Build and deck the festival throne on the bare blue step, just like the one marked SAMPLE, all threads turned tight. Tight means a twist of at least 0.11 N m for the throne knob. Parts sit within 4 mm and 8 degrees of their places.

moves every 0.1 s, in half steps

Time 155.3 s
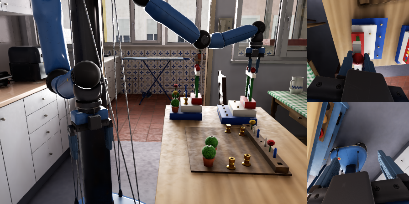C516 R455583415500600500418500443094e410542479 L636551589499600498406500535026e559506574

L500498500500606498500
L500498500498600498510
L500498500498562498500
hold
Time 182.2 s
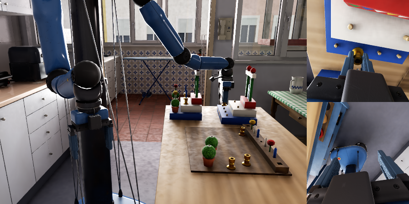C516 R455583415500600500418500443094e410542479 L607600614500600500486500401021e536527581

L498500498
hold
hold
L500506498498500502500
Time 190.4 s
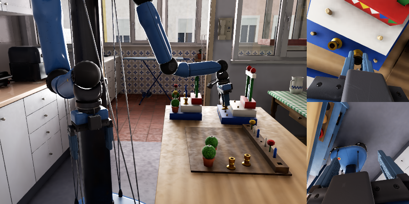C516 R455584415500600500418500443094e410542479 L606600597521598502512500401020e518538570

hold
L500506500
L500514502
L500516502
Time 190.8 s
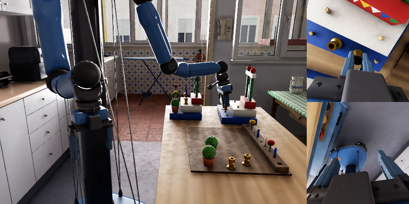C516 R455583415500600500418500443094e410542479 L606602598521598502512500401020e518538570

L500514500
L500516500
L498520500
L498512500
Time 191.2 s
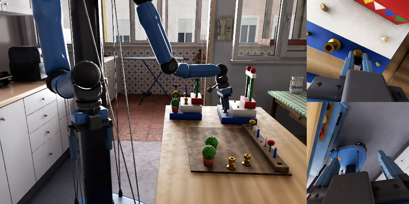C516 R455583415500600500418500443094e410542479 L606606598521598502512500401020e519538570

hold
hold
L500502500500500500515
hold
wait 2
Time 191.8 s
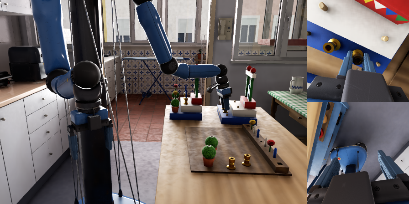C516 R455584415500600500418500443094e410542479 L606607597521598502512500401034e518538570

L500500500
hold
hold
hold
L494472499
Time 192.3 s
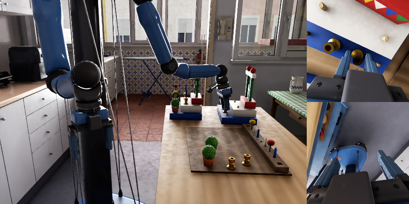C516 R455583415500600500418500443094e410542479 L606607597521598502512500401035e518538570

L488446496500500500505
L486440486
L485448469500504500500
L482460438500508500500
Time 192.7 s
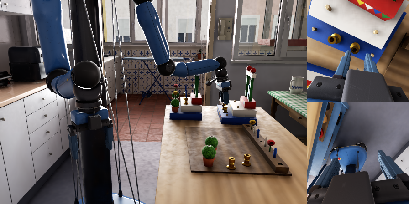C516 R455583415500600500418500443094e410542479 L603595594522598502511500401035e514540568

L482474412500508500500
L483484396500508500500
L483492392500510502500
L485498392500510502500
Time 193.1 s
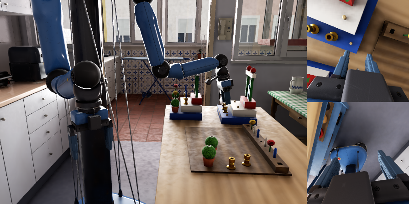C516 R455583415500600500418500443094e410542479 L599591575522598501505500400040e507542561

L488500391500510500500
L486502390498510500500
L485502392498510500500
L487504393498508500500
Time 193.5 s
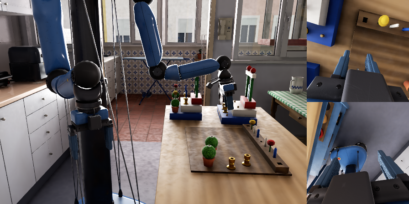C516 R455583415500600500418500443094e410542479 L596591551521598500498501400040e504543556

L488506391498508500500
L488508391500510502500
L487508393500510502500
L489508393498510500500
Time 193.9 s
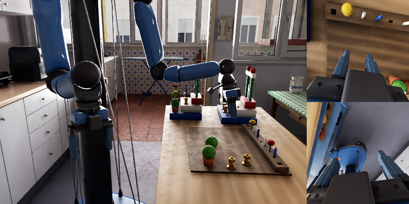C516 R455583415500600500418500443094e410542479 L593592523521598499490501401040e506542551

L490510391498510500500
L490510391498510500500
L487510393498510500500
L487512393498510500500
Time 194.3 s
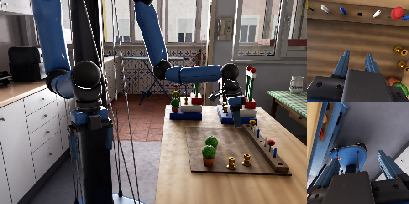C516 R455583415500600500418500443094e410542479 L591595502521598497483500401040e510540543

L490514391500510500500
L491516393500510502500
L491516395498510502500
L492520401498508500500
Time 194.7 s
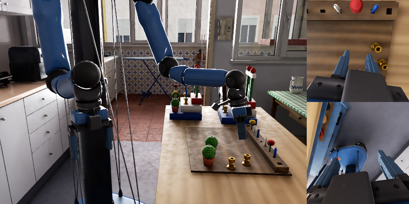C516 R455583415500600500418500443094e410542479 L588599475520598495475500403040e517535531

L494524416500508500500
L499526447
L502528476498502500500
L503518494
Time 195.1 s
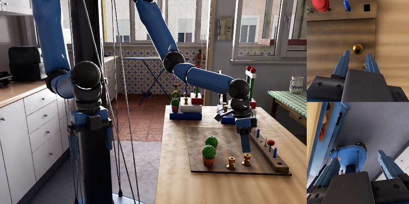C516 R455584415500600500418500443094e410542479 L587605462520598495471501404040e522529521

L502504500
hold
hold
L502514500
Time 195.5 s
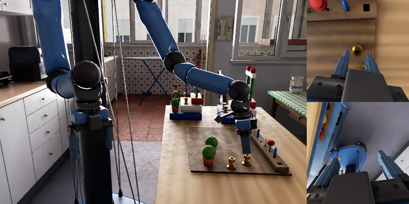C516 R455583415500600500418500443094e410542479 L588605462520598494471500404040e522529521

L506528499
L507530497
L507528497
L504524499
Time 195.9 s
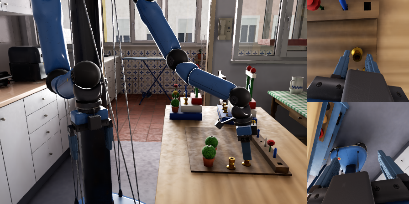C516 R455584415500600500418500443094e410542479 L589611461520598494471500404040e525525518

L504514501
L500508500
hold
hold
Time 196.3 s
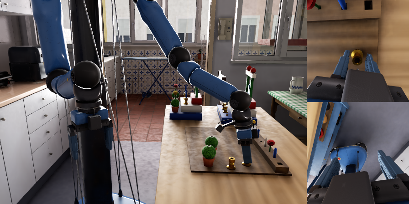C516 R455583415500600500418500443094e410542479 L589615461520598494471500404040e527524517

L500498500500500500460
hold
hold
hold
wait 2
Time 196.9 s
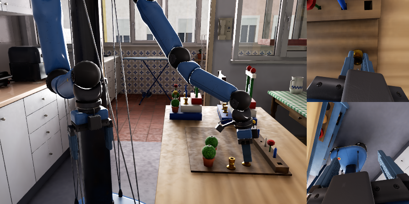C516 R455584415500600500418500443094e410542479 L589614461520598494471500404020e527524517

hold
hold
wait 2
L501480504
L504460515
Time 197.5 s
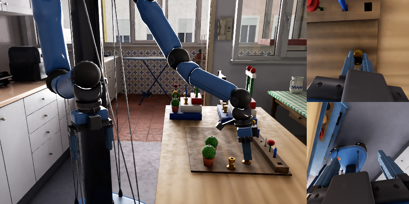C516 R455584415500600500418500443094e410542479 L590611462520598494471500404020e526525518

L509452542500502500500
L515454569
L518462588500502500500
L521470597
